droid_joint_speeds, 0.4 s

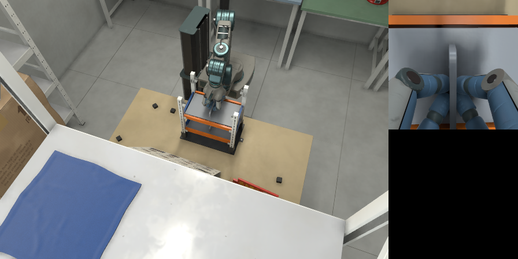R joints 90 -17 -41 144 9 74 140, 84 -321 249, -2 -7 -100, -75 66 -3, 10, tips 0 -16 157, 14 0 157, 0 14 158, -16 0 156. Torso joints 585. Base. Camera 430 -1168 1481, -26 47 -85, 91 42 -4

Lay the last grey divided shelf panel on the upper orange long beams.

[0.07, 0.00, 0.23, -0.07, -0.15, -0.02, 0.07, 1.00, 0.000, 0.000, 0.000, 0.000, 0.000, 0.000, 0.000, 0.000, 0.000, 0.000, 0.000, 0.000, -0.002, 0.000, 0.000, 0.000]
